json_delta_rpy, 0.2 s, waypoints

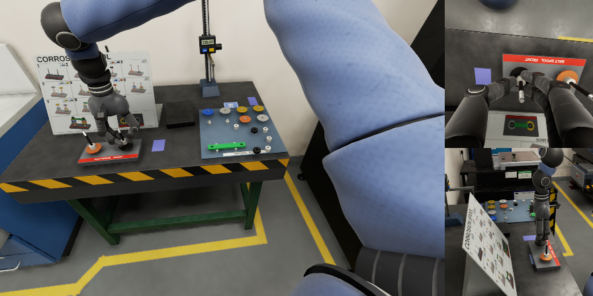R 753 85 71, 0 0 -100, 25 97 0, 6, tips 0 -15 176, 15 13 178, -15 15 178. Base. Camera 133 -34 531, 67 -27 -69, -38 -93 0

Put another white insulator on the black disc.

{"arm": {"position": {"x": -0.8, "y": -0.1, "z": -8.2}, "rotation": {"roll": 0.1, "pitch": -0.2, "yaw": 0.0}, "grip": 0.00, "thumb": {"thumb_x": 0.0, "thumb_y": 2.0, "thumb_z": -1.0}, "index": {"index_x": 0.0, "index_y": -2.0, "index_z": -1.0}, "middle": {"middle_x": 0.0, "middle_y": -2.0, "middle_z": -1.0}}}
